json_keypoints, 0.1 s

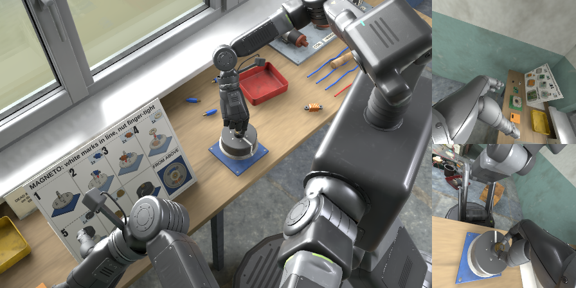R 366 -166 126, 1 1 -100, -72 70 0, 5, tips 16 33 125, 16 62 125, 7 45 63, -10 42 56, -22 42 51. L 377 479 462, 76 -1 -65, 12 -98 14, 96, tips 15 12 123, 21 -106 124, 4 -106 125, -13 -107 122, -28 -104 102. Base. Camera -7 601 1237, 30 -50 -81, -87 -49 -2
{"right": {"points": [364.8, -166.8, 246.0, 374.7, -174.5, 126.0, 356.7, -157.0, 126.0], "thumb": [15.7, 33.3, 124.6], "index": [15.8, 61.8, 125.4], "middle": [6.7, 44.9, 63.2], "ring": [-10.5, 42.5, 55.6], "little": [-22.1, 42.1, 50.5]}, "left": {"points": [285.6, 479.6, 540.3, 383.2, 421.9, 470.2, 369.8, 536.0, 453.8], "thumb": [15.0, 12.0, 123.1], "index": [21.1, -105.6, 124.2], "middle": [3.9, -106.2, 125.3], "ring": [-12.6, -106.9, 121.5], "little": [-28.2, -104.4, 102.2]}, "base": [0.0, 0.0, 0.000]}

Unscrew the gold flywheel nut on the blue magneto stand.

{"right": {"points": [365.1, -164.7, 245.5, 374.9, -167.9, 125.5, 355.8, -162.1, 125.5], "thumb": [16.2, 48.8, 119.6], "index": [18.0, 45.6, 119.8], "middle": [6.6, 44.4, 63.5], "ring": [-10.3, 42.4, 55.6], "little": [-21.7, 42.1, 50.5]}, "left": {"points": [285.8, 479.9, 539.9, 383.4, 422.1, 469.9, 370.1, 536.2, 453.2]}, "base": [0.0, 0.2, 0.000]}
